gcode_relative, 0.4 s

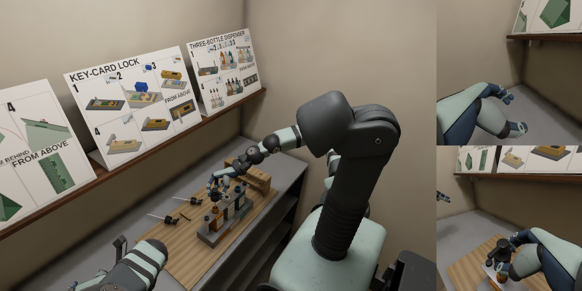R 453 -100 212, -19 67 -72, 96 27 -1, 26, tips 13 19 104, 21 58 105, 6 58 105, -9 36 46. L 496 342 226, 75 -17 -64, -21 -98 1, 47, tips 12 -9 104, 20 -69 105, 6 -69 105, -8 -34 55. Base. Camera 19 384 866, 54 -63 -56, -76 -65 -1

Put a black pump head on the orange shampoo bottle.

T1 G91 G1 X0.0 Y-0.3 Z-38.3 A0.0 B0.0 C0.0 S11.2
T2 G91 G1 X0.0 Y0.0 Z0.0 A0.0 B0.0 C0.0 S47.3
